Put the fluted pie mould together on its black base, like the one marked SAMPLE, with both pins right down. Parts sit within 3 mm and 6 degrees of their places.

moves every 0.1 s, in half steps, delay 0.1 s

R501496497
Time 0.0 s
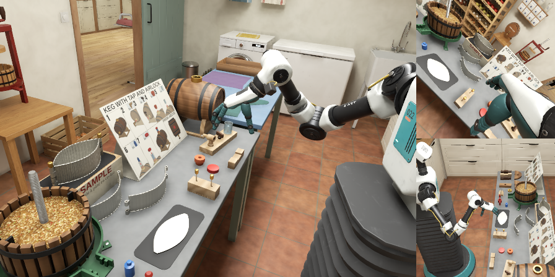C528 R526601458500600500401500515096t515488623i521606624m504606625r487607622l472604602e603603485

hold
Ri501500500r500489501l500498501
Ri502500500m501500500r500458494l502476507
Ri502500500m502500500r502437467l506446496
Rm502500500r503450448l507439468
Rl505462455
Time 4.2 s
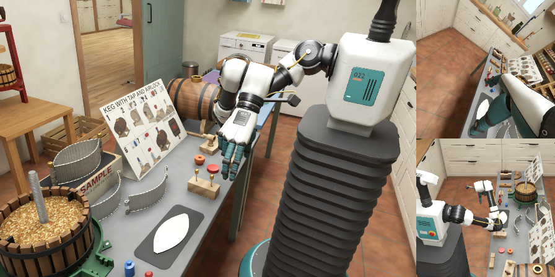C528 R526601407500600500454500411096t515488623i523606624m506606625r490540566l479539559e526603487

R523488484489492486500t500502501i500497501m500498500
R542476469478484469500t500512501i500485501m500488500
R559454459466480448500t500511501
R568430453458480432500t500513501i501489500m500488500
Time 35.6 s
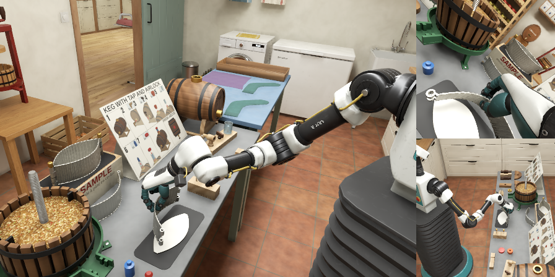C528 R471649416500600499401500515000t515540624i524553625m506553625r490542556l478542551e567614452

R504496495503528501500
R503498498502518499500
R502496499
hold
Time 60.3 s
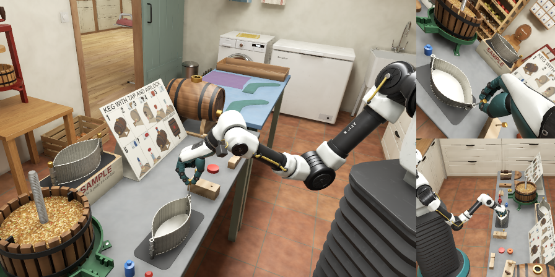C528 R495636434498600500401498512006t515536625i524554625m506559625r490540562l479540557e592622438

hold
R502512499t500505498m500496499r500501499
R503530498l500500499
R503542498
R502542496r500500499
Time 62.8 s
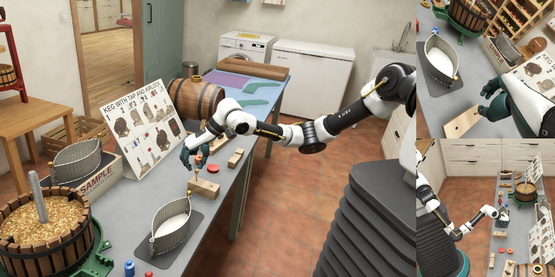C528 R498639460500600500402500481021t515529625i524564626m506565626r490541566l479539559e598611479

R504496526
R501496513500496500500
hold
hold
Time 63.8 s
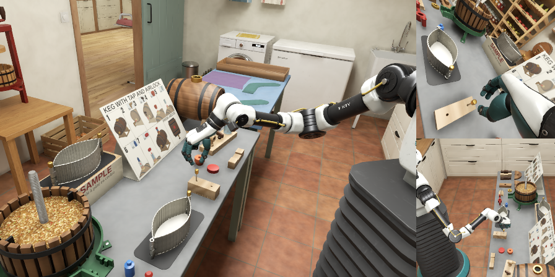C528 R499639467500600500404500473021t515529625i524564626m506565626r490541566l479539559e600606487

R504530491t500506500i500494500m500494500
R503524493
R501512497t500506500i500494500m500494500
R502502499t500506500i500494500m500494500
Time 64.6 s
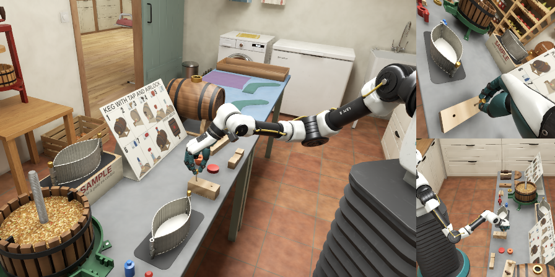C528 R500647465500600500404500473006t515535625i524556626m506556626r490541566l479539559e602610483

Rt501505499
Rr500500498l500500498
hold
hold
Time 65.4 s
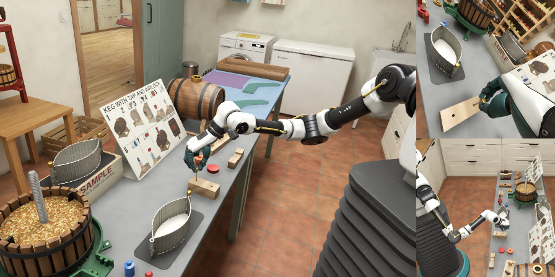C528 R500643465500600500404500473006t515536625i524557626m506557625r490541563l479539557e601609484

R496406482500496500500
R488412462500492500500
R478442434500488500500
R469476409500484500500
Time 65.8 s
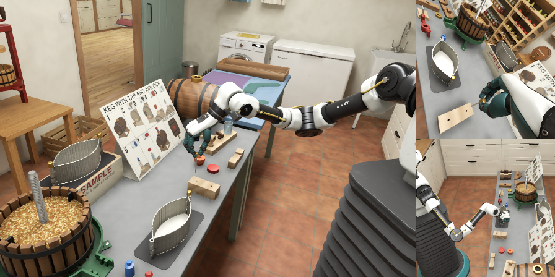C528 R499628463500600500404500471006t515536625i524557626m506557625r490541563l479539557e596604486

R467494394500482500500
R464496393502482499500
R465496395502480499500
R466496396500480500500
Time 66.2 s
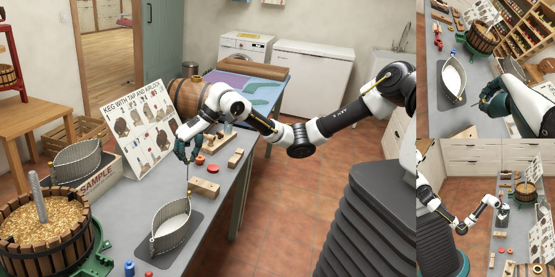C528 R492623441500600500409500459006t515536625i524557626m506557625r490541563l479539557e583612462

R469496397500482500500
R467496398501482502500
R466496396501482502500
R466496396498482501500
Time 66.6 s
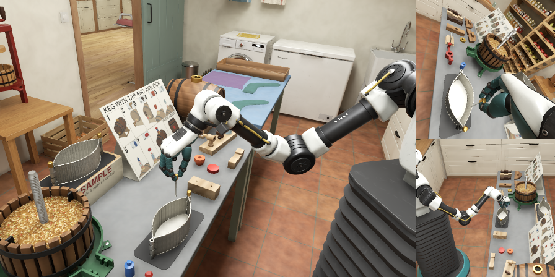C528 R484623420501600500415501447006t515536625i524557626m506557625r490541563l479539557e574610438

R468496395498482501500
R467496398501480502500
R469496401501482502500
R471498408499484503500
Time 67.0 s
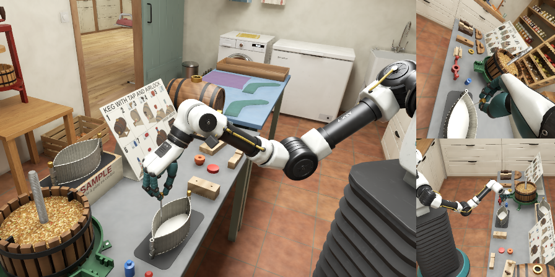C528 R477623399501600500423501436006t515536625i524557626m506557625r490541563l479539557e568602421

R479510428498488501500
R488518454500492500500
R495520477
R497512492499498503500
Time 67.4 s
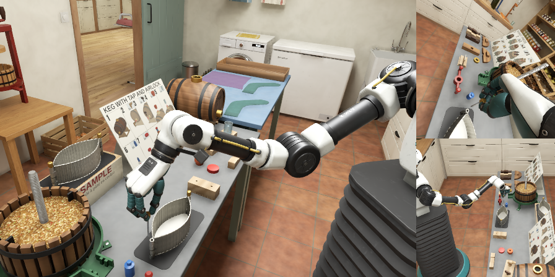C528 R472626383501600500430501429006t515536625i524557626m506557625r490541563l479539557e564593412

R502506499
hold
Rt499504499i499497499m500499500r500500499
hold
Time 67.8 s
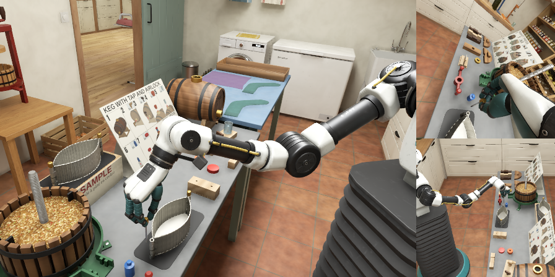C528 R471628382500600500430500428006t515536625i524557626m506557625r490541563l479539557e564593412

hold
hold
hold
R504496502
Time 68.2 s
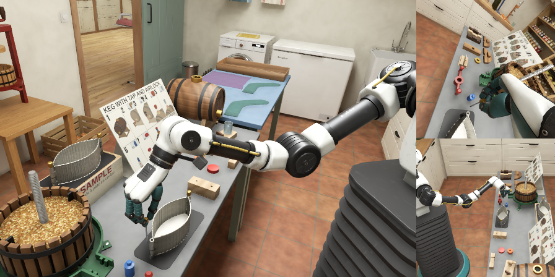C528 R471628382500600500430500428006t514536625i524557626m506558626r490540562l479539557e564593412

R506498506
R507500507497500499500
R508500509
R508498509t501504499m500498499
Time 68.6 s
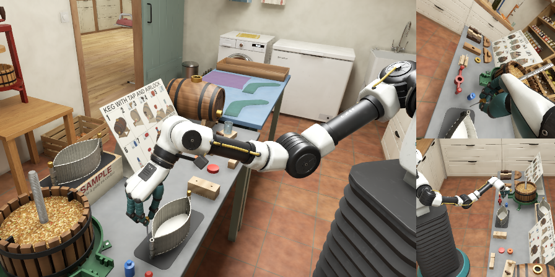C528 R472628383500600499430500428006t514536625i524557626m506558626r490540562l479539557e564594413

R508498509
R508498509497500499500
R508500509
R507498507
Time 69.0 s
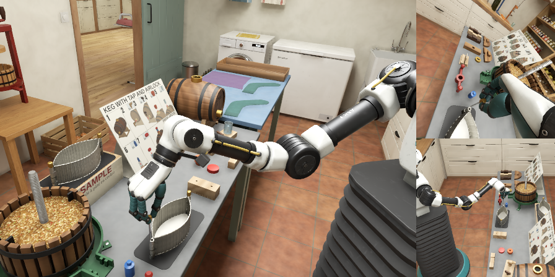C528 R473629386500600498430499428006t514536625i524557626m506557626r490540562l479539557e565596415

R505500504
R504502502
R504504500
R504502500
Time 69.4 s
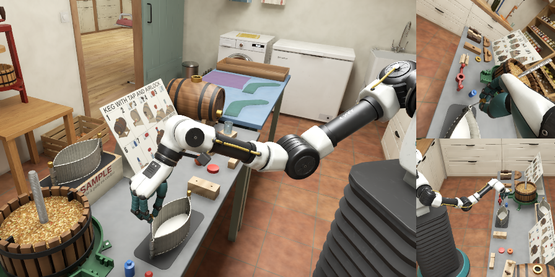C528 R473629387501600497430498428006t514536625i524557626m506557626r490540562l479539557e566597416

R503502498
R502504499
R502506499
R502506499
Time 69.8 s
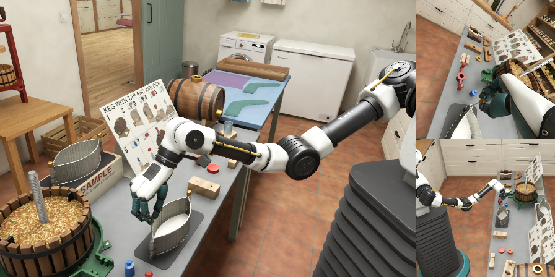C528 R474631387501600497430498428006t514536625i524557626m506557626r490540562l479539557e566598416

R503508498
R503508498
R503508498
R502508499
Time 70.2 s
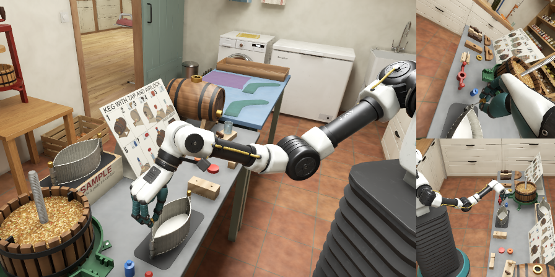C528 R474633387501600497430498428006t514536625i524557626m506557626r490540562l479539557e566598416

R502508499
R502504499
Rt502504498
hold
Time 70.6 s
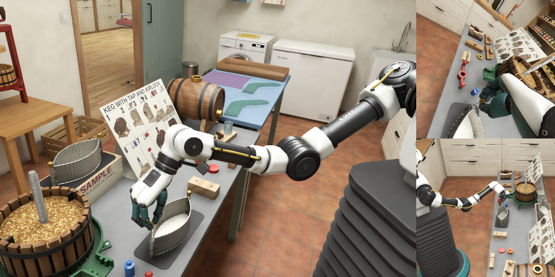C528 R474635387501600497430498428006t514536625i524557626m506557626r490540562l479539557e566599416

hold
hold
R504512500t501505499i500496499m500498499
R504530500l500501499
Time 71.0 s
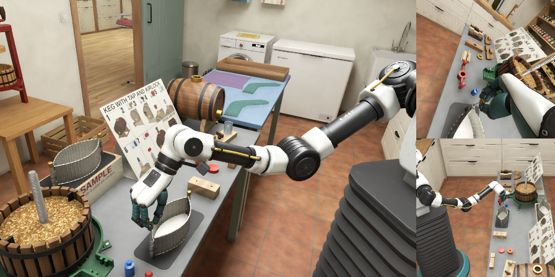C528 R474636387501600497430498428006t515536624i524557626m506557626r490540562l479539557e566599416

R504544500r500501499
R503542498t500506499
R503532498
R503518498t500504499i499498499
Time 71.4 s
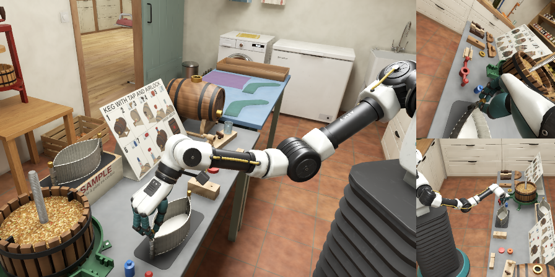C528 R474644387501600497430499428006t515536624i525556626m506557625r490541561l478540556e567600416

R502508499t500501500i500499500m500499500
R503504498t500498500i500501500m500501500
Rt500496500i500503500m500503500
R503500498t500495500i500505500m500506500
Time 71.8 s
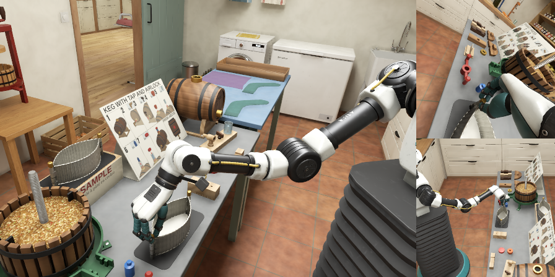C528 R474647387501600497430498428007t515535625i525557626m506557625r490541561l478540556e567600417

Rt500494500i500508500m500507500r500500502l500500502
Rt500497500i499506500m500504500r500499503
Ri499503500
Rr500500502l500500501
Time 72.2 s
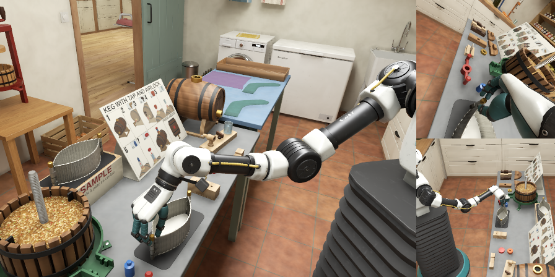C528 R474647387501600497430498428020t515529625i524564626m506564625r490541563l478540557e568600416

R502488499t500490500i500510500m500510500r500500502
R502474499l500500501
R503456498
R508440497l501499501
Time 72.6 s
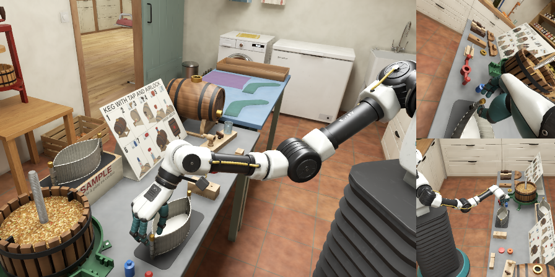C528 R474646387501600497430498428034t515523625i524572626m506572625r490541565l478540558e567600416

R517430494l501499501
R530430488
R536442487
R532456487
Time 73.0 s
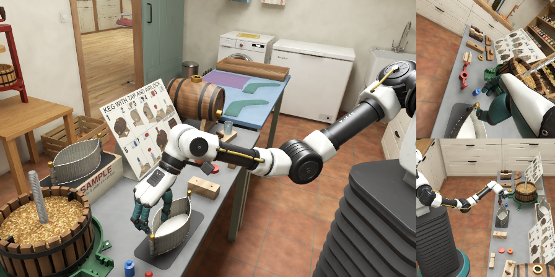C528 R477633386500600497430498428040t515520625i524575626m506574625r490540566l479539559e569601415

R524470490
R515480493
R510490496
hold
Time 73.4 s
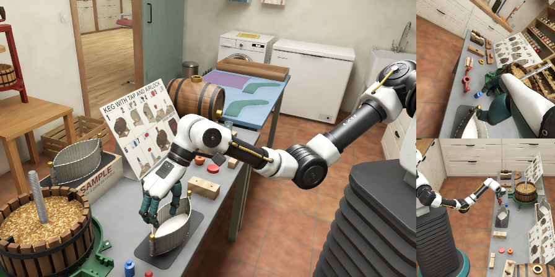C528 R482626384500600497430498428040t515519625i524575626m506574625r490540566l479539559e571603413

R503496498
hold
hold
hold
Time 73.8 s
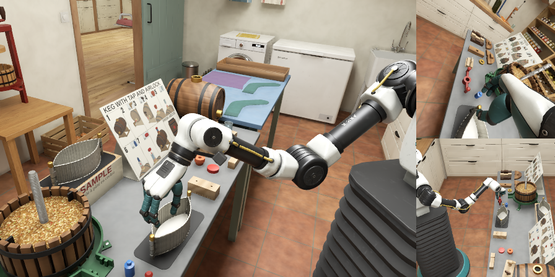C528 R482626384501600497430498428040t515519625i524575626m506574625r490540566l479539559e571603413

hold
hold
hold
hold
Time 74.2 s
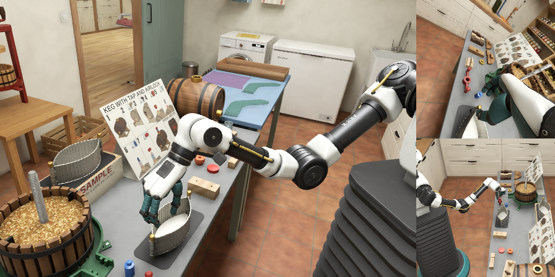C528 R482626384501600497430498428040t515519625i524575626m506574625r490540566l479539559e571603413

done
